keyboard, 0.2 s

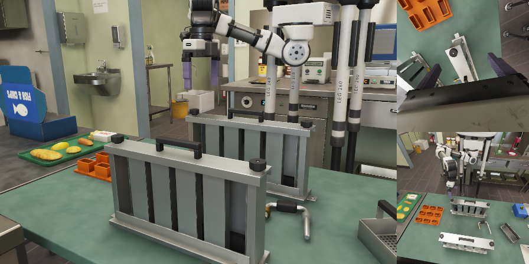R 7 117 936, -2 100 -3, 64 4 77, 110. Base. Camera 387, -1 27 96, 100 3 0

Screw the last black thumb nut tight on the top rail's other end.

> d8 r10 w8
